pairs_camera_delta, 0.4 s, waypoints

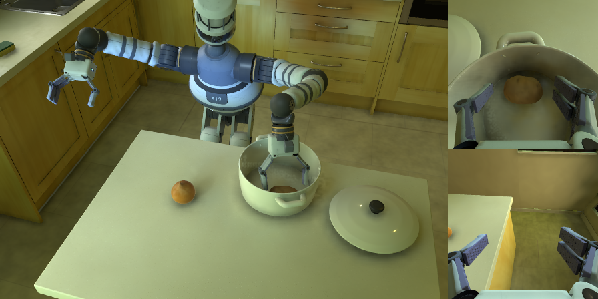R -480 -142 1267, -17 96 -23, -98 -13 17, 120. L 176 101 1178, 6 98 21, -100 8 -5, 107. Camera 945, -2 -75 -67

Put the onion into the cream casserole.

R: position x=+0 y=+0 z=+0 grip=+1 | L: position x=-65 y=-69 z=-37 rotation rx=-0.4 ry=+4.5 rz=+4.1
